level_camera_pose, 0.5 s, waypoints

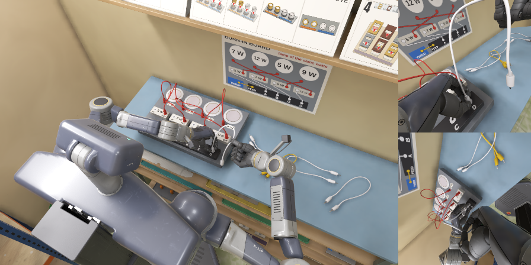R 20 956 581, -79 -8 61, 6 98 20, 0, tips 17 39 107, 19 52 108, 7 45 62, -10 43 56, -22 42 51. L -55 1125 656, 26 95 -19, -77 9 -63, 4, tips 16 -38 124, 25 -59 126, 6 -55 125, -10 -43 56, -22 -42 51. Base. Camera 1202, -8 83 55, 100 9 0
R505739395421492561506598520000t500500500i500500500m500500500r500500500l500500500 L486781414526595481423509437004t500500500i500500500m500500500r500500500l500500500 B500500500

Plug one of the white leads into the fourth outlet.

Rt501508495i501492495m500499501l501499501 L481775418526595481423509437022t500511500i499490499m500488500r500500503l500501504
